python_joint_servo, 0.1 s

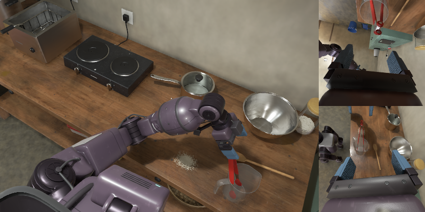R joints 46 69 18 92 -61 100 -69, 597 -421 420, 18 81 -56, 93 4 36, 94. L joints 79 14 -29 102 66 -93 -7, 581 -145 326, 4 -67 -74, 100 6 0, 89. Torso joints 176. Camera 67 -118 1052, 55 30 -78, 52 -86 4
right.servo_j([0.803, 1.205, 0.308, 1.609, -1.065, 1.744, -1.207])
right.gripper.move(0.094)
left.servo_j([1.379, 0.239, -0.500, 1.773, 1.161, -1.619, -0.115])
left.gripper.move(0.089)
torso.move(0.176)

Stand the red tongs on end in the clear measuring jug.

left.servo_j([1.437, 0.275, -0.436, 1.790, 1.233, -1.684, -0.084])
left.gripper.move(0.094)
